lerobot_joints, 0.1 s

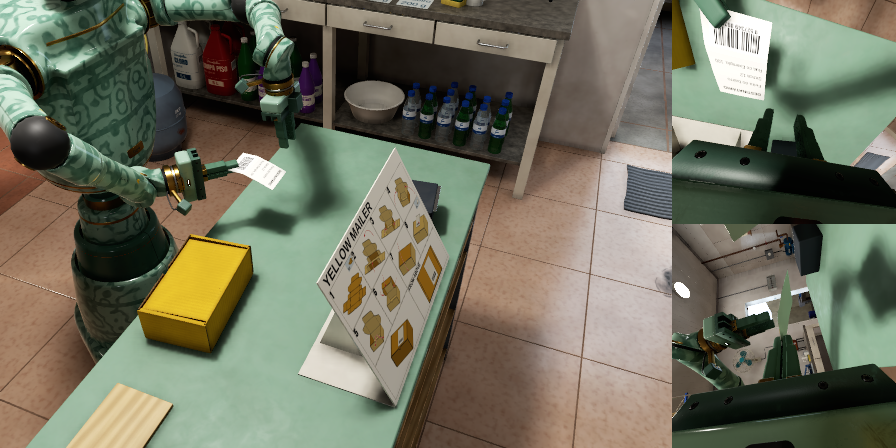R joints 106 33 -147 121 -37 -74 77, 486 -59 164, 69 73 -1, -1 0 -100, 0. L joints 104 10 -94 66 126 -105 92, 577 40 204, 11 0 -99, -4 100 0, 30. Torso joints 345. Base. Camera 1135 -1002 950, -29 70 -65, 92 39 1
{"right_j1.pos": 106.1, "right_j2.pos": 32.9, "right_j3.pos": -146.8, "right_j4.pos": 121.1, "right_j5.pos": -37.1, "right_j6.pos": -74.1, "right_j7.pos": 76.7, "right_grip.pos": 0, "left_j1.pos": 104.4, "left_j2.pos": 9.5, "left_j3.pos": -94.3, "left_j4.pos": 66.4, "left_j5.pos": 126.4, "left_j6.pos": -105.3, "left_j7.pos": 92.2, "left_grip.pos": 27, "t1.pos": 345.2, "forward.pos": 0.0, "left.pos": 0.0, "turn_left.pos": 0.0}

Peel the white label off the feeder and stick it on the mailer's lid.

{"right_j1.pos": 106.1, "right_j2.pos": 32.9, "right_j3.pos": -146.8, "right_j4.pos": 121.0, "right_j5.pos": -37.2, "right_j6.pos": -74.0, "right_j7.pos": 76.8, "right_grip.pos": 0, "left_j1.pos": 104.4, "left_j2.pos": 9.4, "left_j3.pos": -94.3, "left_j4.pos": 66.1, "left_j5.pos": 126.4, "left_j6.pos": -105.4, "left_j7.pos": 92.1, "left_grip.pos": 27, "t1.pos": 345.2, "forward.pos": 0.1, "left.pos": -53.6, "turn_left.pos": 0.8}
